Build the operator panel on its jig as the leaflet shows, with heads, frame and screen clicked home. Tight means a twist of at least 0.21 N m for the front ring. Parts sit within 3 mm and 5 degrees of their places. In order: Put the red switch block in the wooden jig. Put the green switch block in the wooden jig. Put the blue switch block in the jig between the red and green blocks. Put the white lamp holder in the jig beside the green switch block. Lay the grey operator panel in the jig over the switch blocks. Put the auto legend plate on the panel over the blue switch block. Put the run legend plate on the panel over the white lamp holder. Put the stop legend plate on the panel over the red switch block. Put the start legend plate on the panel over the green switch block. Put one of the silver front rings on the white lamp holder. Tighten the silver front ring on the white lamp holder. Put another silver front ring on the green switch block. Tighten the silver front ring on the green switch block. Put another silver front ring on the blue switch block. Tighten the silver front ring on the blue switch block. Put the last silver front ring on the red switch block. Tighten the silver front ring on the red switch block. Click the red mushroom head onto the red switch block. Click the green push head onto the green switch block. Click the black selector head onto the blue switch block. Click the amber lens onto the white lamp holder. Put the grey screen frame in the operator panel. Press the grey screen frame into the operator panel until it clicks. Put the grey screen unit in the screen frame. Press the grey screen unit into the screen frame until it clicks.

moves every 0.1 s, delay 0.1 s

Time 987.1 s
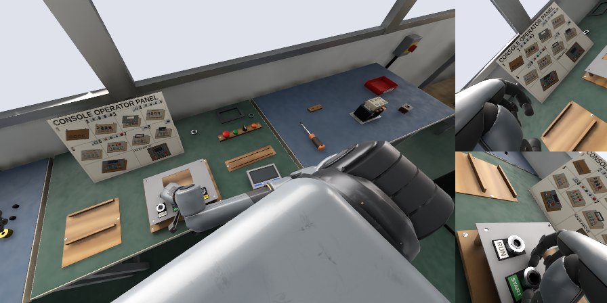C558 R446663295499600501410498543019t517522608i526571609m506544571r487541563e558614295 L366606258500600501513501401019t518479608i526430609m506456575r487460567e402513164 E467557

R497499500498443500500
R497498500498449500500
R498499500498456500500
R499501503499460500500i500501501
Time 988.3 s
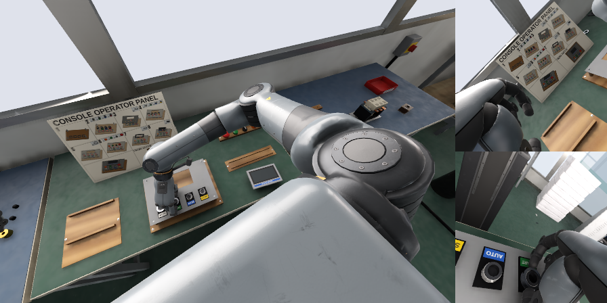C558 R446664294500600498509498400015t517525608i526568609m506544574r487541567e519575333 L366606258500600500513501401019t518479608i526430609m506456575r487460567e402512164 E467557

R500499498500444500500t500499500i500498499
R500499499500477499500t501506497i500491495m500500498r500500498
R500500500501522499500t502514495i499485492m500500497r500500497e514500508
R500500502501549500500t502518493i499483491m500500497r500500497
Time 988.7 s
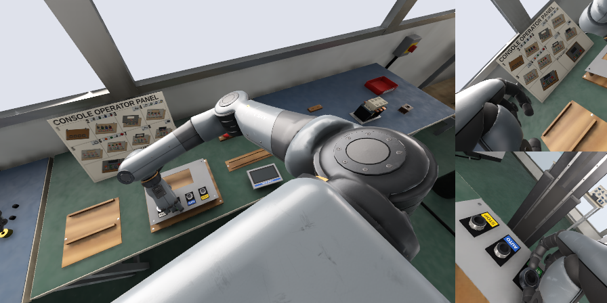C557 R446664294501600498559498420014t517525608i526566609m506544574r487541567e505575327 L366606258500600501513501401019t518479608i526430609m506456575r487460567e403512165 E467557

R500499503500556500500m500500497r500500497e547498521
R500499503499555501500t504518493i499482491m500500497r500500497
R500499502500554501500m500500497r500500497e545491516
R500499502500549500500t505517493m500500497r500500497
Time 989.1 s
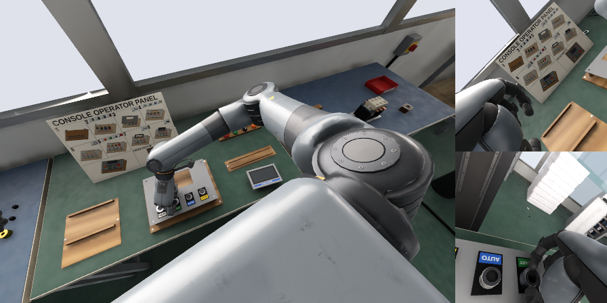C558 R445664294500600498476498403011t515527607i526566609m506544569r487541562e522575334 L366605258500600501513501401019t518479608i526430609m506456575r487460567e402512164 E467557

R500499502500541501500t505516493i499483491m500500497r500500497
R500499501500535501500t504514494i499484492m500500497
R501499500499534501500t504513494i499485493m500500497r500501498e538524491
R502499499500535501500t504513495i499486494m500501498r500501498
